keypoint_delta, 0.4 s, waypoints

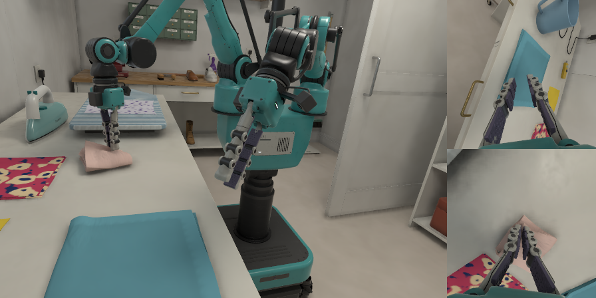R -301 299 786, 6 100 -4, 84 -7 -54, 4. L 26 197 422, -36 77 -53, -42 -64 -64, 26. Camera 1136, 3 35 94, 100 -8 0

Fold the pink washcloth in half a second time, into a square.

R498486501496501502504500497 L500500500
